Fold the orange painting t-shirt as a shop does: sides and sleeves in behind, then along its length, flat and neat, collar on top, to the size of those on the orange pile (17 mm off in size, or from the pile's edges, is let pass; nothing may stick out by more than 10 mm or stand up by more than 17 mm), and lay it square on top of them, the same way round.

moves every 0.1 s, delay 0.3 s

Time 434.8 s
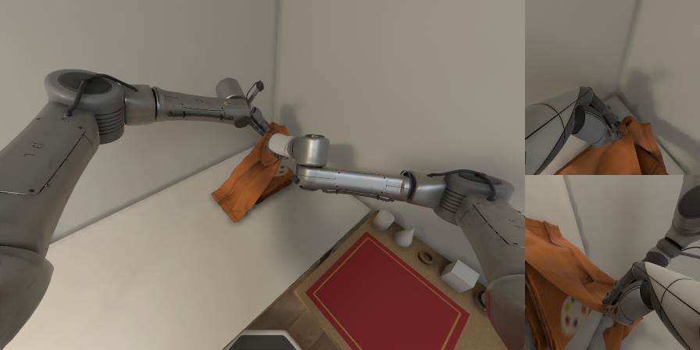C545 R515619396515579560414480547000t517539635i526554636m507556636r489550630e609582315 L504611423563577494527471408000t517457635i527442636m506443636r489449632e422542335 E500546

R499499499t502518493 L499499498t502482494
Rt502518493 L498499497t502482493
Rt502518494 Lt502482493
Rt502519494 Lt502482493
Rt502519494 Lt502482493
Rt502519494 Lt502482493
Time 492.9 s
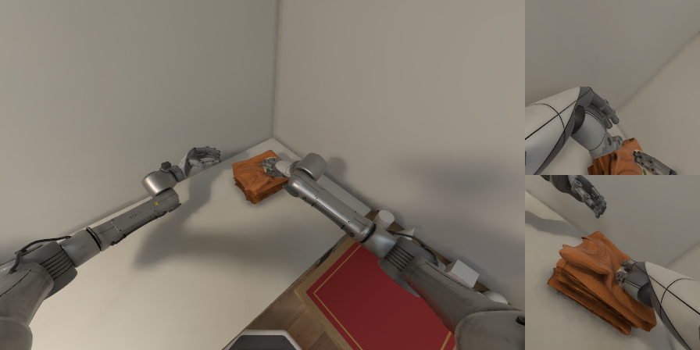C545 R516654391493599511444486582040t530604601i529655604m504665610r481657605e588621297 L455629403597514520519507402022t515469634i525431635m506430635r489430632e383609287 E500546

R504479497498500499500t500499501m500500499
R506477496497500498500t501503498
R507478495496500498500t501504497m501501499
R508479494497500498500t501504496
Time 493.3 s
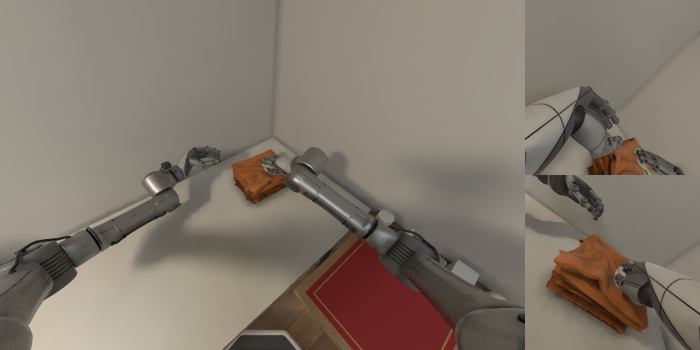C545 R517649390494599509445490583044t529600605i529655605m504664611r481657605e589620298 L455629402597514520519507402022t515469634i525431635m506430635r489430632e383609287 E500546

R509482493497500498500
R509484492497500498500e509489507
R509487492497500498500
R509491492497501498500
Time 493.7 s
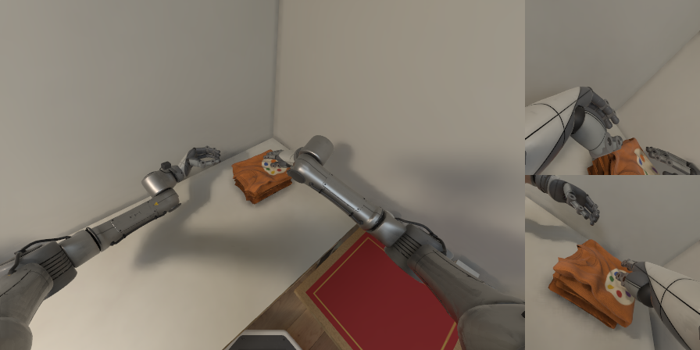C545 R521639387498600504445496583040t530605601i529655605m505665610r481657605e593615302 L455629402597514520519507402022t515469634i525431635m506430635r489430632e383609287 E500546

R506494493
R505496495498500499500
R504498496
hold
